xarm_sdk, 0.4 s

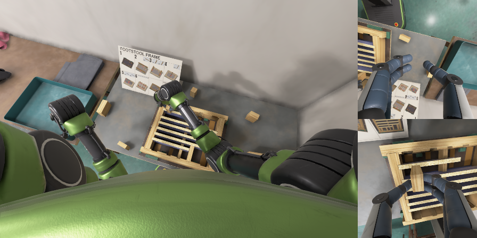R 477 63 971, 5 -16 -99, -31 -94 14, 18, tips 0 -17 144, 12 18 146, -12 18 146. L 304 419 1114, 0 0 -100, 15 99 0, 22, tips 0 21 146, 12 -18 146, -12 -19 147. Base. Head 0 69. Camera 88 1 1778, 36 0 -93, 0 -100 0
right.set_servo_cartesian([477.3, 62.7, 971.4, 172.1, -5.7, -17.7])
right.set_gripper_position(120)
right.move_thumb(0.0, -17.1, 144.1)
right.move_index(11.5, 17.7, 146.4)
right.move_middle(-11.5, 18.0, 146.2)
left.set_servo_cartesian([304.2, 419.3, 1113.7, -179.9, -0.1, 171.2])
left.set_gripper_position(148)
left.move_thumb(0.0, 20.6, 145.8)
left.move_index(11.5, -18.2, 146.2)
left.move_middle(-11.5, -18.8, 147.0)
base.move(0.0, 0.0, 0.0)
head.move(-0.1, 68.8)

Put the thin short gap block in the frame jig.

right.set_servo_cartesian([496.1, -15.0, 942.3, 167.7, -8.4, -17.1])
right.set_gripper_position(19)
right.move_thumb(0.0, 3.0, 135.1)
right.move_index(11.5, -2.2, 138.4)
right.move_middle(-11.5, -0.9, 139.2)
left.set_servo_cartesian([304.2, 419.1, 1113.7, -179.9, -0.1, 171.2])
left.set_gripper_position(145)
left.move_thumb(0.0, 20.5, 145.8)
left.move_index(11.5, -18.4, 146.1)
left.move_middle(-11.5, -18.7, 147.0)
base.move(0.1, 0.0, 0.0)
